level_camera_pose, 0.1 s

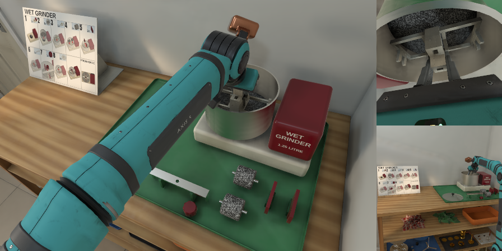R 100 484 553, 25 84 49, -89 0 46, 28. Base. Camera 667, -8 75 66, 99 10 0
R525621388525584549411500546028 B500500500

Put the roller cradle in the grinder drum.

R525623388525584549411500546000
